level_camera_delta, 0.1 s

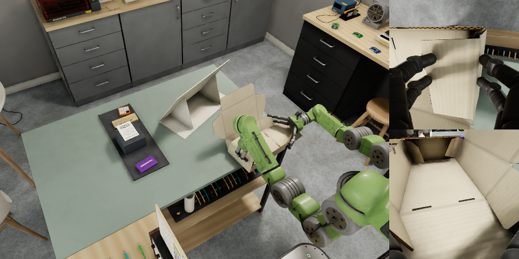R 444 1180 1033, -90 23 -36, -38 -3 93, 126, tips 19 -100 127, 18 106 125, -18 102 129, -18 -102 129. L 277 1125 862, 26 95 17, -80 31 -52, 57, tips 19 41 147, 18 -32 146, -18 -41 147, -18 43 147. Base. Camera 2075, 1 75 67, 100 -1 0

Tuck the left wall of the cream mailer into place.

R491506488497496499500t500500500i500496504m500500500r500500500 L501504501500500500508t500500500i500491502m500500500r500498500 B500500500
